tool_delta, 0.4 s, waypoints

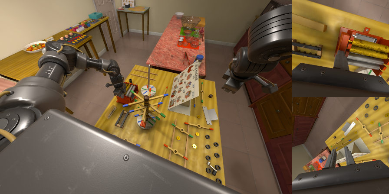R 392 339 305, 42 86 28, -60 50 -63, 26. L -197 656 483, 0 100 1, 32 -1 95, 0. Base. Head 22 54. Camera 758, 0 81 59, 100 0 0

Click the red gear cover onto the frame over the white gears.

R498499501500500500500 L501500514501500500500 B500500500 E500500
